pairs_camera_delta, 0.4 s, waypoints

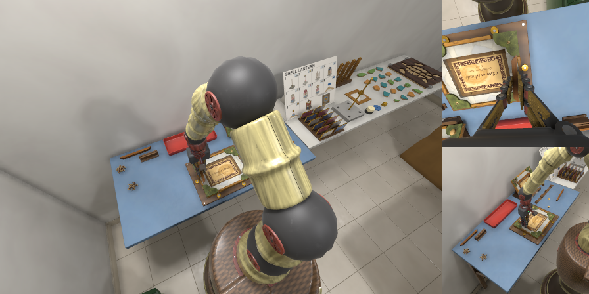R -96 114 917, -1 59 81, -94 26 -20, 12. Base. Camera 899, 0 -58 -81

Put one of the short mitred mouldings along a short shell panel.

position x=+29 y=+10 z=+13 rotation rx=+0.1 ry=-3.6 rz=-6.2 grip=-12 | base forward=+0 left=+0 turn_left=+0.0
